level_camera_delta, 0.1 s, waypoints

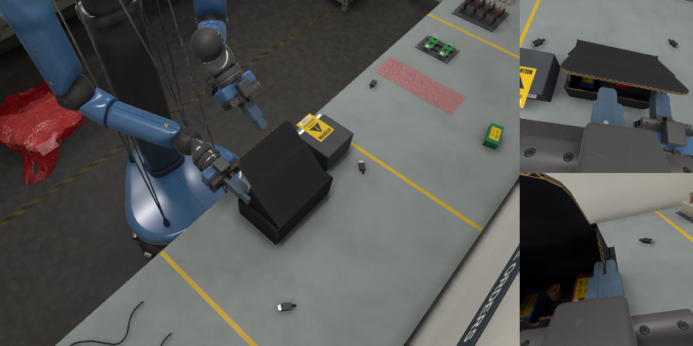R -31 867 487, 72 13 -68, -69 1 -72, 2. L -1 754 627, 54 67 -50, -68 1 -73, 0. Base. Camera 1774, 0 84 54, 100 0 0

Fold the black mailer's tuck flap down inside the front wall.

R500502499502500501498 L506480471523501525501 B500501499
